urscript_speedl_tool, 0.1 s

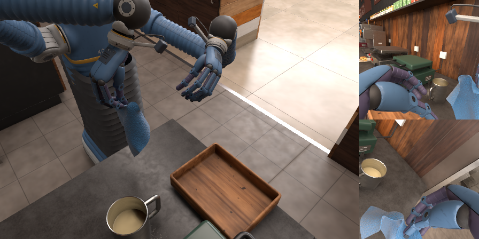R -170 466 533, 2 100 2, -71 3 -70, 2, tips 15 26 144, 23 43 142, 7 45 142, -10 42 138. L 1 486 607, -70 60 -39, -33 22 92, 41, tips 15 -13 144, 23 -69 142, 6 -69 142, -10 -70 137. Camera 1651, -2 71 71, 100 2 0

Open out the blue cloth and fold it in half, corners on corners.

speedl(in_tool([-0.002, 0.004, -0.004, 0.01, 0.02, 0.67]), a=5) # right
rq_move(255) # right
set_thumb([0.000, 0.000, 0.000]) # right
set_index([0.000, 0.000, 0.000]) # right
set_middle([0.000, 0.000, 0.000]) # right
set_ring([0.000, 0.000, 0.000]) # right
speedl(in_tool([0.037, -0.022, 0.098, 0.47, 0.02, -0.20]), a=5) # left
rq_move(164) # left
set_thumb([0.000, 0.000, 0.000]) # left
set_index([0.000, 0.000, 0.000]) # left
set_middle([0.000, 0.000, 0.000]) # left
set_ring([0.000, 0.000, 0.000]) # left
